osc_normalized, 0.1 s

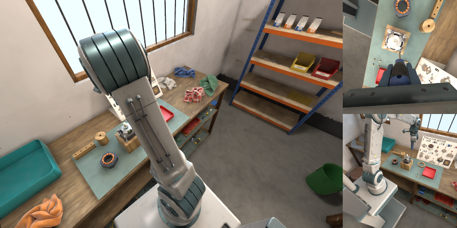R 550 -37 302, 0 0 -100, 85 53 0, 31. Base. Camera -15 100 781, 53 -43 -73, -63 -77 0

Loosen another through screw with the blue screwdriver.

[0.002, 0.002, -0.002, 0.001, 0.000, -0.320, 1.00, 0.000, 0.000, 0.000]
